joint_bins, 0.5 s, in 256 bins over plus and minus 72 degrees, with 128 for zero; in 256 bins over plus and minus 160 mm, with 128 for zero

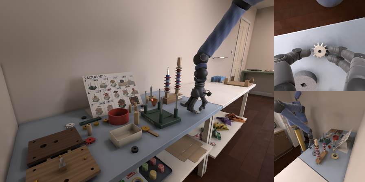R joints 72 125 -132 121 -35 -16 62, 35 -700 14, 0 1 -100, 98 21 0, 49, tips 0 -36 160, 15 35 161, -15 35 161. Torso joints 797. Base. Camera 608 9 376, -19 -95 -25, -98 20 -1

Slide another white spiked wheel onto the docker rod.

129 127 126 127 130 128 128 82 128 128 128 128 128 128 128 128 128 128 128 128 128
